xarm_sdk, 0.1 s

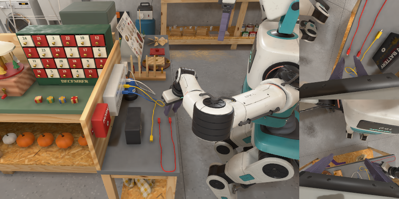R 282 -116 368, 0 0 -100, 0 100 0, 128. L 427 171 68, 26 -22 -94, 64 77 0, 37. Base. Camera 224 845 696, 33 -71 -62, -92 -40 -2
right.set_servo_cartesian([282.4, -115.7, 368.0, 179.9, 0.0, 179.9])
right.set_gripper_position(850)
left.set_servo_cartesian([426.8, 170.9, 68.2, -179.7, 20.0, 140.6])
left.set_gripper_position(245)
base.move(0.0, 0.0, 0.0)

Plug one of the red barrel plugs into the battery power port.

left.set_servo_cartesian([426.8, 170.9, 65.2, -179.7, 20.0, 140.6])
base.move(-0.1, 0.0, 0.0)
